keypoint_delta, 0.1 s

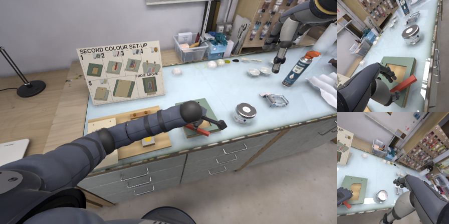R 272 198 354, 0 100 0, 26 0 97, 96, tips 15 -12 123, 21 106 124, 4 106 125, -13 107 122, -28 104 102. L 132 544 374, 0 100 1, -47 1 -88, 30, tips 15 -25 124, 23 -70 125, 6 -69 125, -10 -40 66, -21 -39 59. Base. Camera 620, 0 77 64, 100 0 0

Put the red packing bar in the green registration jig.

R500500500 L500502500498500496502500504t500500500i500500500m500500501r500500500l500500499 B500500500
